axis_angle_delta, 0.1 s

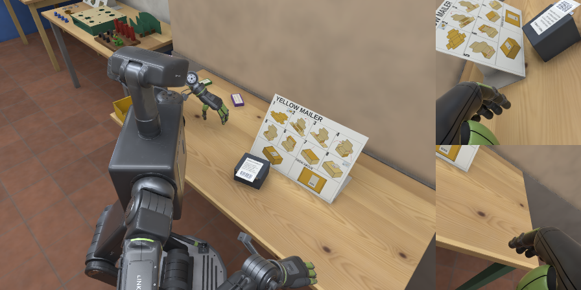R 400 -296 965, 8 3 -100, 90 42 8, 96, tips 15 -12 123, 21 106 124, 4 106 125, -12 107 121, -27 103 103. L 195 462 924, 8 1 -100, -92 39 -7, 81, tips 15 2 125, 21 -94 126, 4 -95 126, -13 -95 122, -27 -93 108. Base. Camera 207 -642 1808, 0 72 -69, 100 -1 0

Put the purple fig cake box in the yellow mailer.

right position: 0.0 0.0 0.0; thumb: 0.0 0.0 0.0; index: 0.0 0.0 0.0; middle: 0.0 0.0 0.0; ring: 0.0 0.0 0.0; little: 0.0 0.2 0.0
left position: 0.0 2.8 -0.4; rotation: 0.55 -0.02 0.83 3.6; gripper: 8.1; thumb: 0.0 0.0 0.0; index: 0.0 0.0 0.0; middle: 0.0 0.0 0.0; ring: 0.0 0.0 0.0; little: 0.0 -0.3 -0.1
base: 0.0 0.0 0.0
